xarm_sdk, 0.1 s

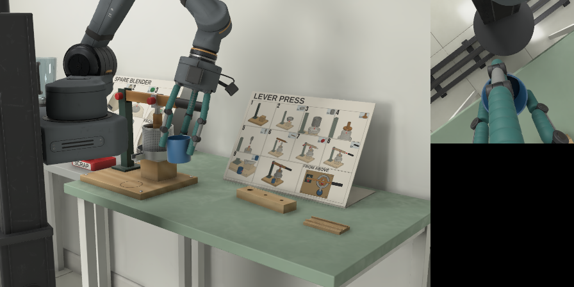R 259 -108 205, -31 3 -95, -36 92 14, 60. Base. Camera -324 -1205 484, 52 83 -22, 85 -53 0
arm.set_servo_cartesian([259.0, -107.8, 205.4, 171.4, -15.9, -156.2])
arm.set_gripper_position(400)
base.move(0.0, 0.0, 0.0)

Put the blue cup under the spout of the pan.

arm.set_servo_cartesian([246.8, -70.7, 203.4, 171.0, -16.2, -165.6])
arm.set_gripper_position(347)
